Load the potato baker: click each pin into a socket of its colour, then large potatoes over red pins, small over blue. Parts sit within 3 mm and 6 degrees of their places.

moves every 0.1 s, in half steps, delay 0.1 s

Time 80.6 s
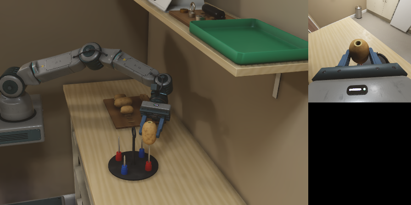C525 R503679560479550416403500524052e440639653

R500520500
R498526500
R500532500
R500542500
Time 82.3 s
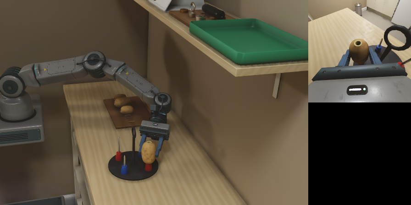C525 R504700560480550416403500524052e443649655

R500502500
hold
R501496504
R506480521502496500500
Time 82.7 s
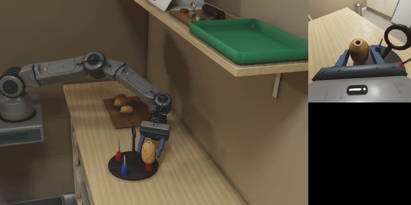C525 R504700560479550416403500524064e443649654

R509462547506490499500
R508454578514482497500
R505456597518474499495e456400561
R501462604522470498500
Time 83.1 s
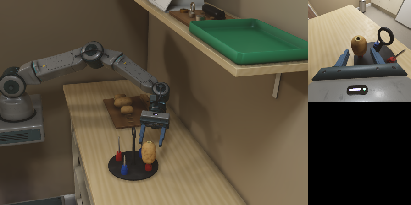C525 R505693572488556418401500515064e440640661

R498468600522468498494
R497474596522466500500
R498478592521466502500
R495480586521466502500
